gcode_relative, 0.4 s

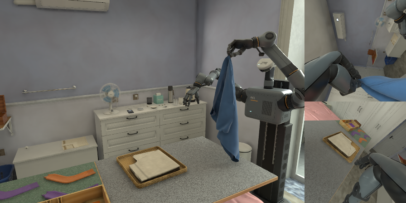R 505 -337 1152, 0 0 -100, 100 0 0, 96, tips 17 -13 122, 29 106 124, 6 107 125, -18 107 121. L 554 25 1526, 80 -20 -57, -7 91 -41, 0, tips 16 -33 122, 23 -47 124, 6 -45 124, -13 -48 121. Base. Camera 1615 845 1541, -51 -83 -22, -85 53 -3

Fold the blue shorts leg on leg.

T2 G91 G1 X-5.4 Y-4.4 Z-0.2 A2.3 B-5.0 C-11.9 S0.0
